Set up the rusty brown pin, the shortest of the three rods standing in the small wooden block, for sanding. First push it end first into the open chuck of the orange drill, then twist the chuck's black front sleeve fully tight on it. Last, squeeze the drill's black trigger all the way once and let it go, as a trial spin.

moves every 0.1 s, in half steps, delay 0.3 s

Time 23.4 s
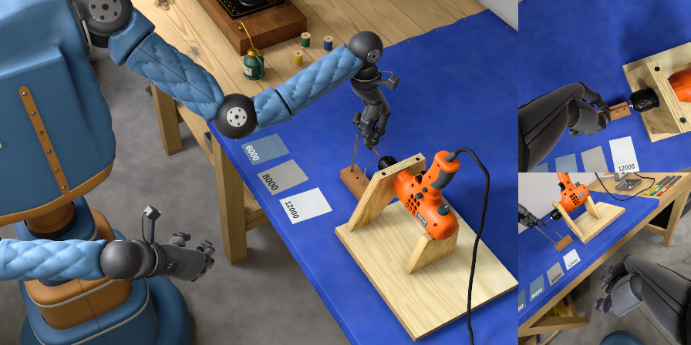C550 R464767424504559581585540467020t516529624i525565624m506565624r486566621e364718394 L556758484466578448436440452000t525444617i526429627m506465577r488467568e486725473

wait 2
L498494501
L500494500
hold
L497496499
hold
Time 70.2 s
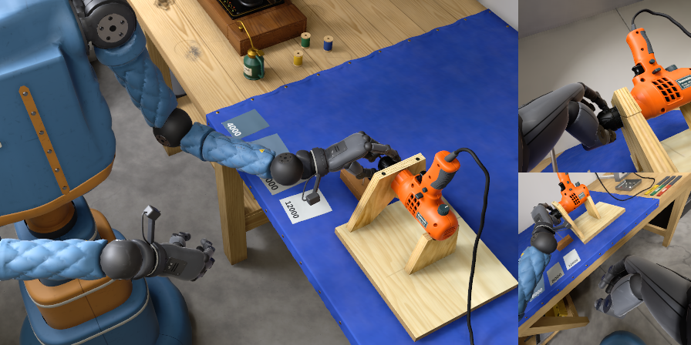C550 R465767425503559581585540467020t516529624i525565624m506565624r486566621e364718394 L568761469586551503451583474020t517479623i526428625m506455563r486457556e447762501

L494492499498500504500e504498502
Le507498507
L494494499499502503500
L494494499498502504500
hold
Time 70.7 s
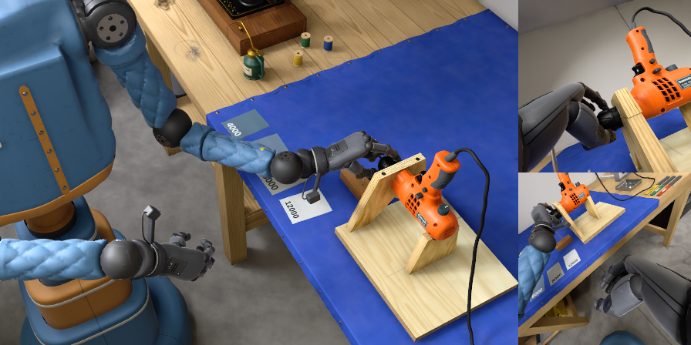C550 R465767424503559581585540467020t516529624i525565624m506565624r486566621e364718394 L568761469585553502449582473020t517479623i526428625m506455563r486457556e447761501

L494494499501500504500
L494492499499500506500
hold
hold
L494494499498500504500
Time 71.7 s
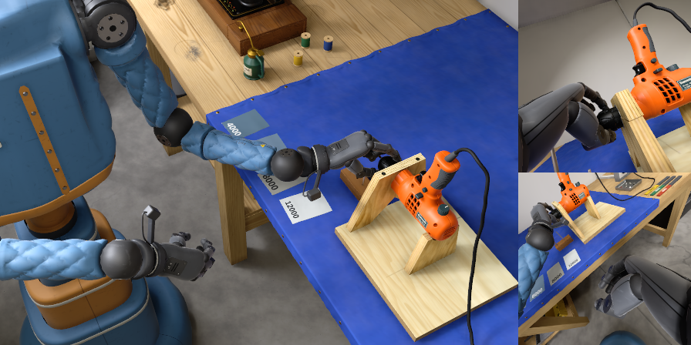C550 R465767425503559580585540467020t516529624i525565624m506565624r486566621e364718394 L568761469583556501446579471020t516478623i526428625m506455563r486457556e447761501

L494494499498500504500
hold
hold
L494492499498502504500
hold
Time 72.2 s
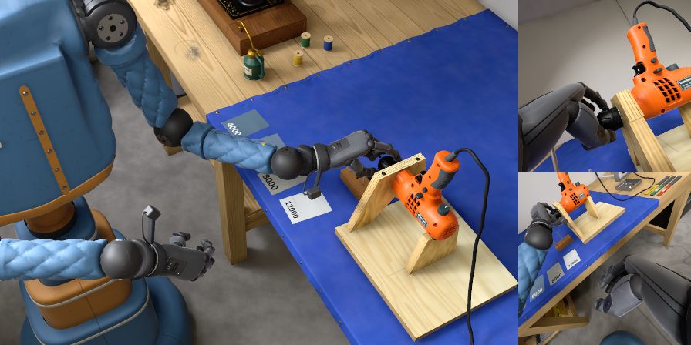C550 R465767425503559580585540467020t516529624i525565624m506565624r486566621e364718394 L568761469581558500445578471020t517479623i526428625m506455563r486457556e447761501

L494492499499500503500t508459482
L494492499501500504500
hold
L494492499498502504500
hold
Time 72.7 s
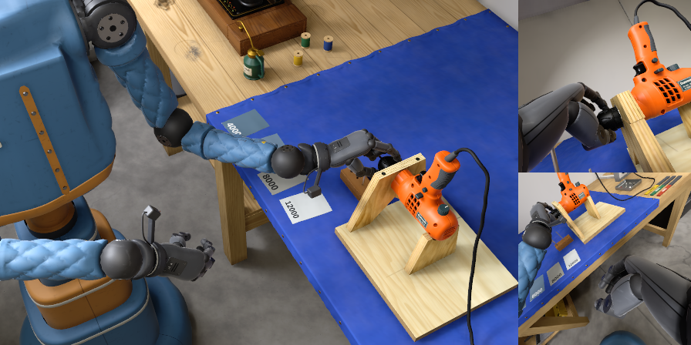C550 R465767425503559580585540467020t516529624i525565624m506565624r486566621e364718394 L568761469580559499443577470020t517479623i526428625m506455563r486457556e447761501

L494492499498500504500
hold
hold
L494492499499502503500
L494492499498502504500
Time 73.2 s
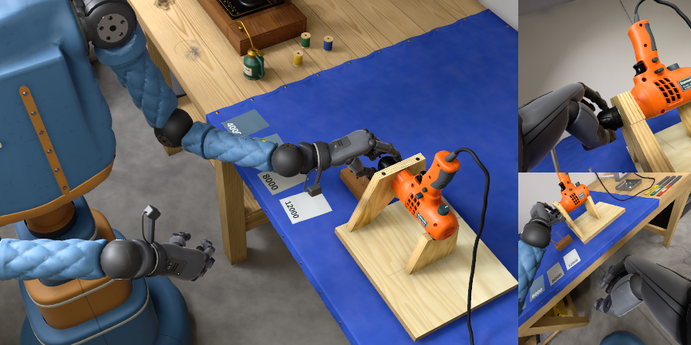C550 R465767425503559581585540467020t516529624i525565624m506565624r486566621e364718394 L568761469579561499441575469020t517478623i526428625m506455563r486457556e448761501

hold
hold
hold
hold
L494492499499500503500
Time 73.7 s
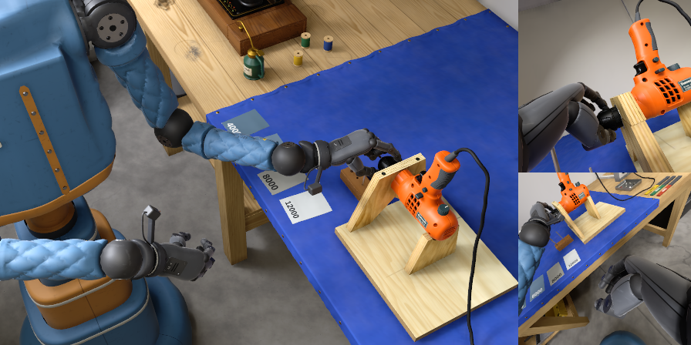C550 R465767425503559581585540467020t516529624i525565624m506565624r486566621e364718394 L568761469578563498440574468020t517478623i526428625m506455563r486457556e448761501

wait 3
L494492499499502503500
hold
hold
L494492499499500503500
hold
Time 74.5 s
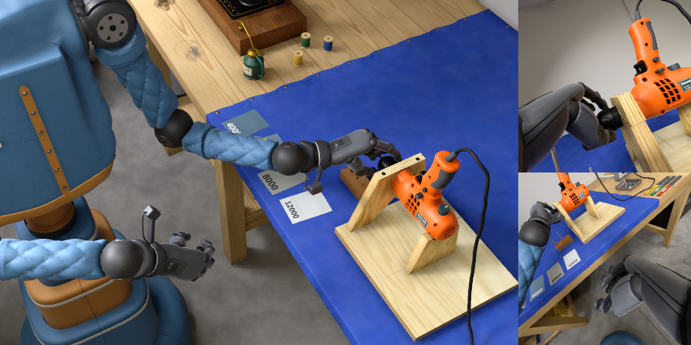C550 R465767425503559581585540467020t516529624i525565624m506565624r486566621e364718394 L568761469577563498439573468020t517478623i526428625m506455563r486457556e448761500

hold
hold
hold
L494492499499502503500
hold
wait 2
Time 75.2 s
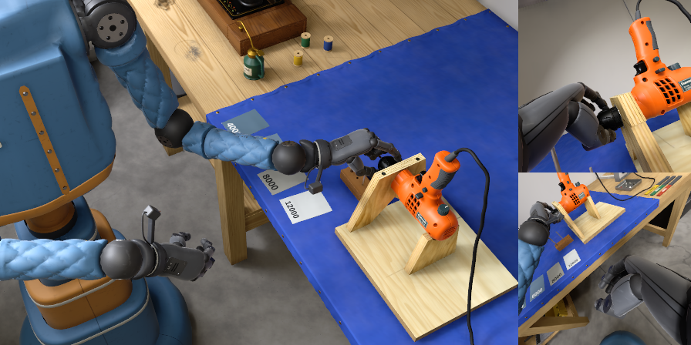C550 R465767425503559581585540467020t516529624i525565624m506565624r486566621e364718394 L568761469577564498439572468020t517478623i526428625m506455563r486457556e448761500

L494492499499500503500
hold
hold
hold
hold
L494492499498502504500
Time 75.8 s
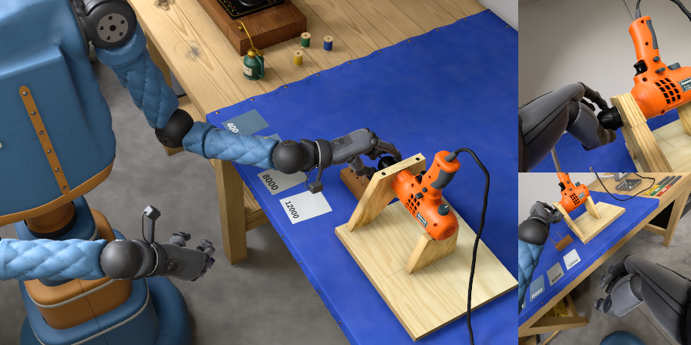C550 R465767425503559581585540467020t516529624i525565624m506565624r486566621e364718394 L568761469576565498438572468020t517478623i526428625m506455563r486457556e448761500

hold
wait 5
L494492499499500503500
hold
hold
Lt507459483
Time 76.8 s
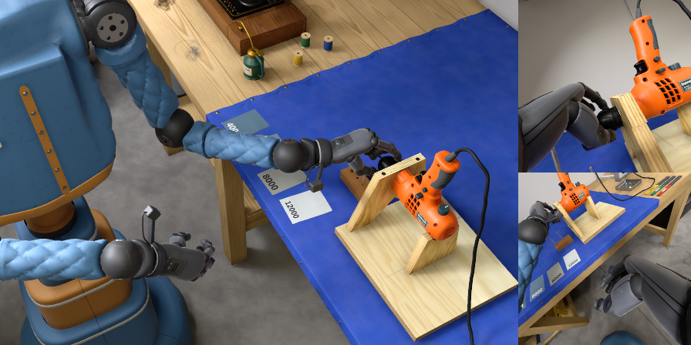C550 R465767425503559581585540467020t516529624i525565624m506565624r486566621e364718394 L568761469575566497437571467020t517478623i526428625m506455563r486457556e448761500

L496492501499502503500
hold
hold
L494492499498500501500
hold
L496492501499502503500
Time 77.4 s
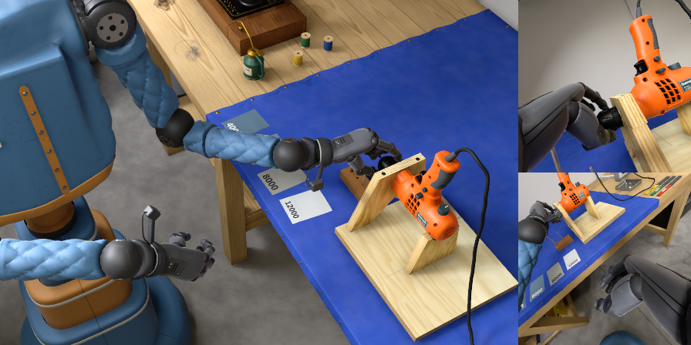C550 R464767425503559581585540467020t516529624i525565624m506565624r486566621e364718394 L568761469575566497436570467020t517478623i526428625m506455563r486457556e449761500

hold
L496492501499500503500
hold
hold
L496492501499502503500
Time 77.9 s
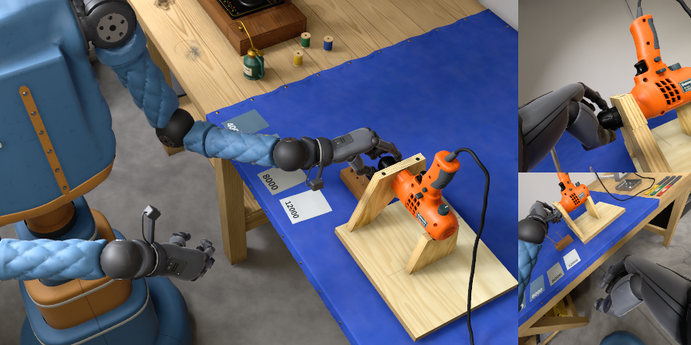C550 R465767425503559581585540467020t516529624i525565624m506565624r486566621e364718394 L568761469574567496436569467020t517478623i526428625m506455563r486457556e449761500

hold
hold
L496492501499500503500
hold
hold
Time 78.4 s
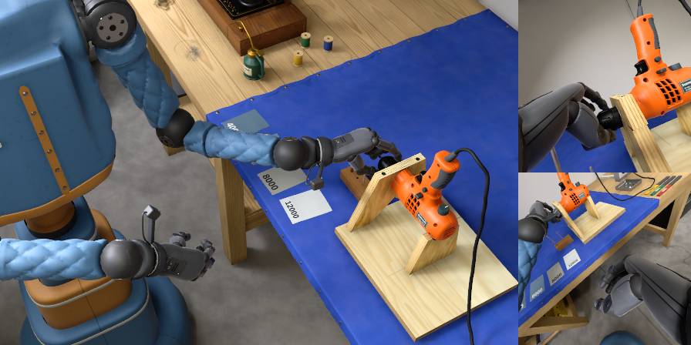C550 R465767425503559581585540467020t516529624i525565624m506565624r486566621e364718394 L568761469574567496436569466020t516478623i526428625m506455563r486457556e449761500

hold
hold
L496492501499502503500
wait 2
L494492499499500503500
hold
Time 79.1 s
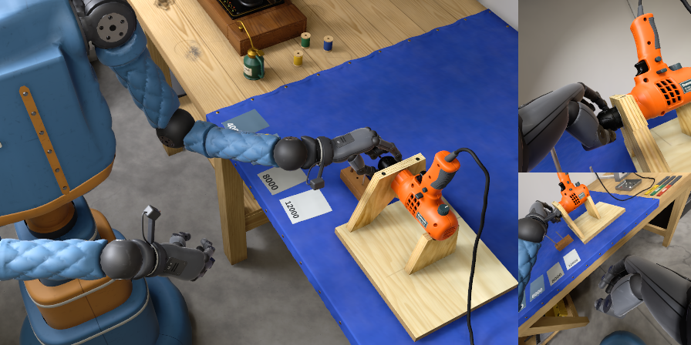C550 R465767425503559581585540467020t516529624i525565624m506565624r486566621e364718394 L568761469573568496435568466020t516479623i526429625m506455563r486457556e449761500

hold
hold
L496492501499502503500
hold
hold
hold
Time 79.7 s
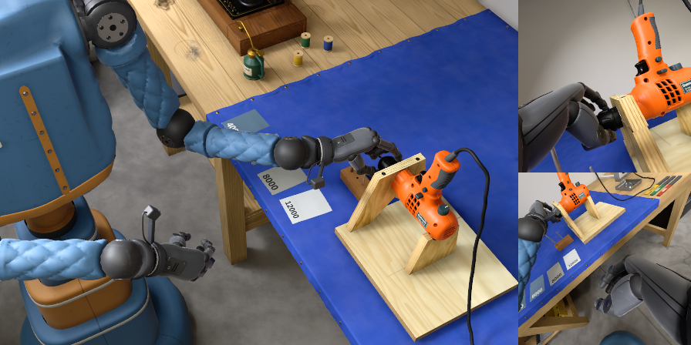C550 R465767425503559580585540467020t516529624i525565624m506565624r486566621e364718394 L568761469573568496435568465020t516479623i526429625m506455563r486457556e449761500

L496492501499500503500
hold
hold
L494492499499502503500
hold
hold
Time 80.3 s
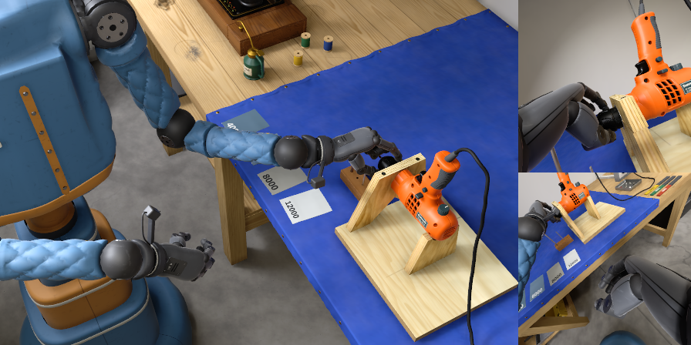C550 R465767424503559580585540467020t516529624i525565624m506565624r486566621e364718394 L568761469572569495434567465020t516479623i526429625m506455563r486457556e449761500

L496492501501500504500
hold
L496492501499502503500
hold
hold
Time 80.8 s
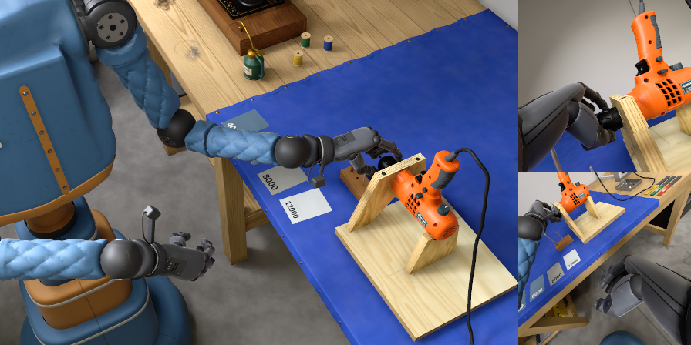C550 R465767425503559580585540467020t516529624i525565624m506565624r486566621e364718394 L568761469572570495434566465020t516479623i526429625m506455563r486457556e449761500

hold
L494492499499500503500
hold
L496492501499502503500
hold
hold
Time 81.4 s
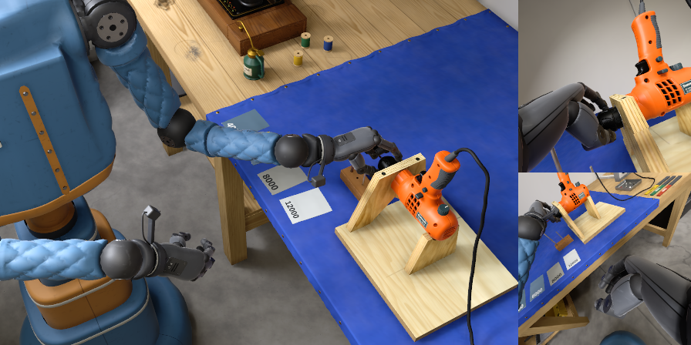C550 R465767425503559581585540467020t516529624i525565624m506565624r486566621e364718394 L568761469571570495433565464020t516479623i526429625m506455563r486457556e450761500

hold
L494492499499500503500
hold
L496492501499502503500
hold
hold
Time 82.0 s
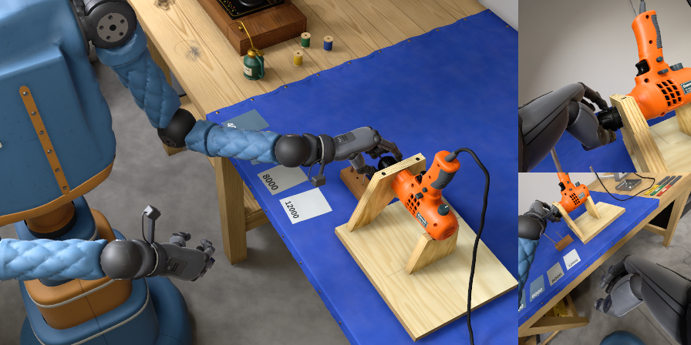C550 R465767425503559580585540467020t516529624i525565624m506565624r486566621e364718394 L568761469571570495433565464020t516479623i526429625m506455563r486457556e450761500

L496492501501500504500
hold
L496492501499502503500
hold
hold
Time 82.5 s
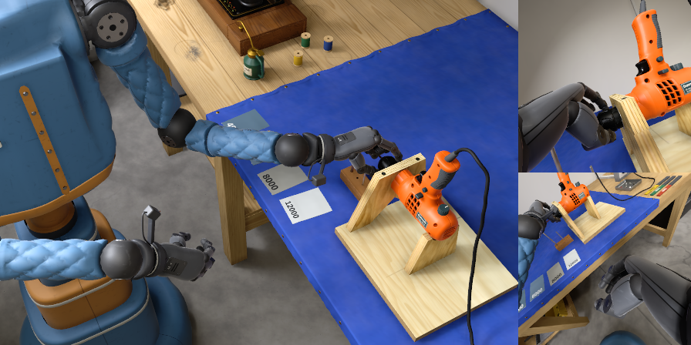C550 R465767425503559581585540467020t516529624i525565624m506565624r486566621e364718394 L568761469570571495432564464020t516479623i526429625m506455563r486457556e450761500

L496492501499500503500
hold
L496492501499502503500
hold
hold
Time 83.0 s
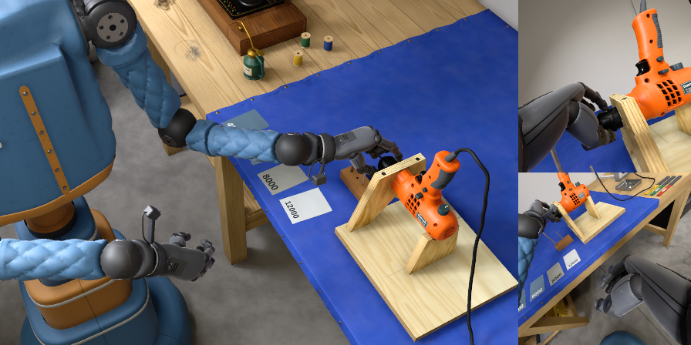C550 R465767425503559580585540467020t516529624i525565624m506565624r486566621e364718394 L568761469570571494432564464020t516479623i526429625m506455563r486457556e450760500

L494492499499500503500
hold
hold
L496492501499502503500
hold
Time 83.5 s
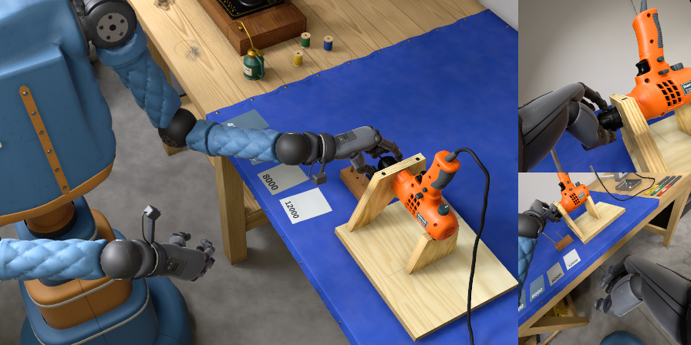C550 R465767425503559580585540467020t516529624i525565624m506565624r486566621e364718394 L568761469569572494431563463020t516479623i526429625m506455563r486457556e450760500

hold
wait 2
L496492501501502504500
hold
L496492501499500503500
hold
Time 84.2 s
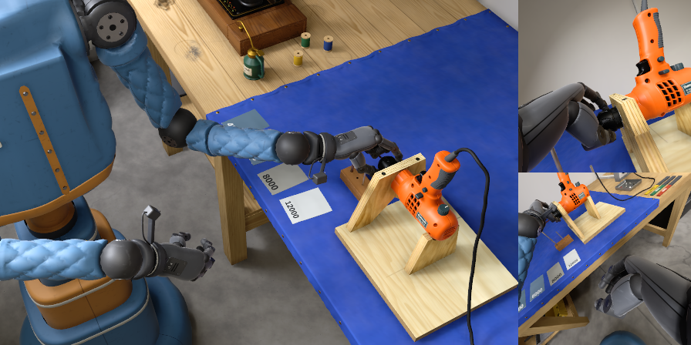C550 R465767425503559581585540467020t516529624i525565624m506565624r486566621e364718394 L568761469569572493431562463020t516479623i526429625m506455563r486457556e450760500

hold
L496492501499502503500
hold
hold
hold
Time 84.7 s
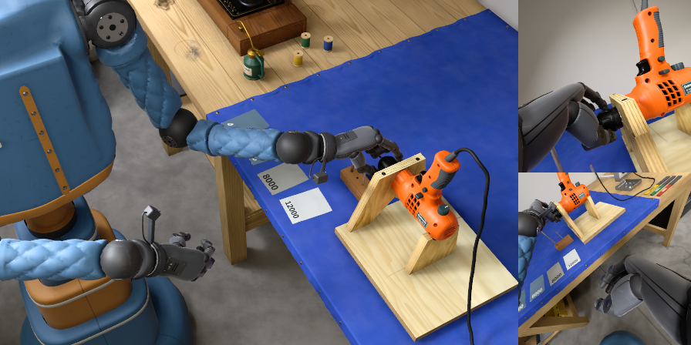C550 R465767424503559581585540467020t516529624i525565624m506565624r486566621e364718394 L568761469568573493430562463020t516479623i526429625m506455563r486457556e451760499

hold
L496492501499502503500
hold
L496492501499500503500
hold
L496492501499502503500
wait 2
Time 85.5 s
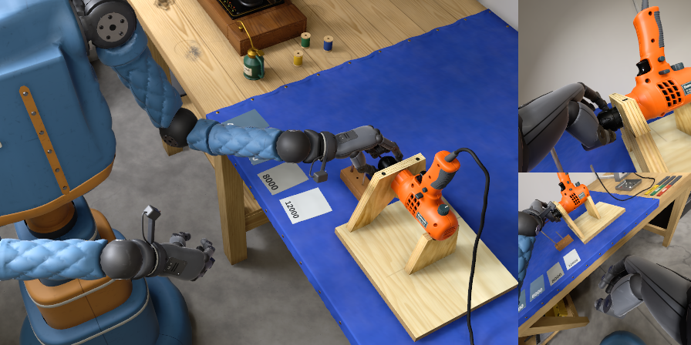C550 R465767425503559581585540467020t516529624i525565624m506565624r486566621e364718394 L568761469567574493430561463020t516479623i526429625m506455563r486457556e451760500

L496492501499500503500
hold
hold
L496492501499502503500
hold
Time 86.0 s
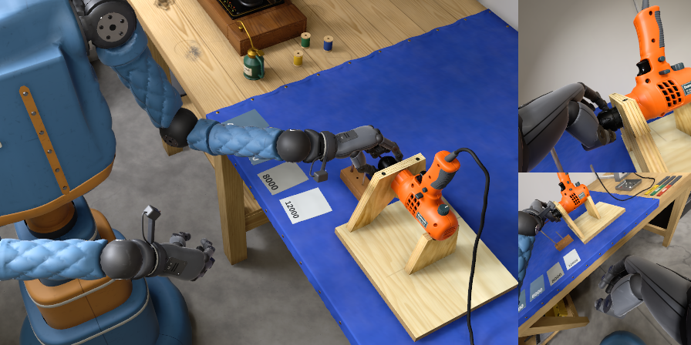C550 R465767425503559581585540467020t516529624i525565624m506565624r486566621e364718394 L568761469567574492429560462020t516479623i526429625m506455563r486457556e451760500

hold
L496492501501500504500
hold
L496492501499502503500
hold
hold
